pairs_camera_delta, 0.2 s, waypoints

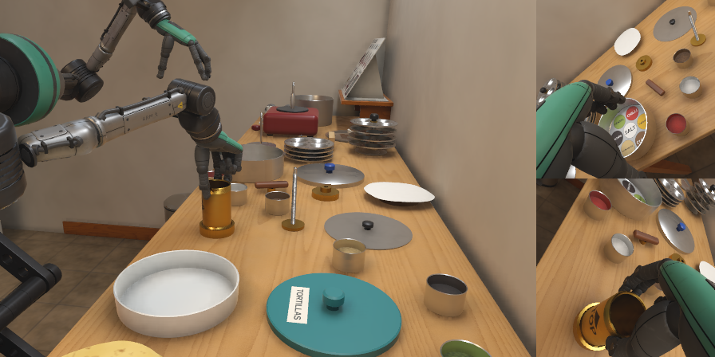R -111 18 855, -2 95 31, 33 -29 90, 52, tips 14 14 124, 24 80 125, 6 83 125, -10 40 63, -21 40 56. L -220 -267 1079, -2 95 31, -99 -6 11, 96, tips 15 12 123, 21 -106 124, 4 -106 125, -13 -107 122, -28 -104 102. Base. Camera 384, 2 -95 -31

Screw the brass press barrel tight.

R: position x=-1 y=+5 z=+4 rotation rx=-1.0 ry=+44.1 rz=+14.5 grip=-15 thumb thumb_x=+3 thumb_y=+28 thumb_z=-6 index index_x=-2 index_y=-17 index_z=-3 middle middle_x=+0 middle_y=-17 middle_z=-3 ring ring_x=+0 ring_y=+0 ring_z=-4 little little_x=+0 little_y=+1 little_z=-3 | L: position x=+0 y=+0 z=+1 | base forward=+0 left=+0 turn_left=+0.0
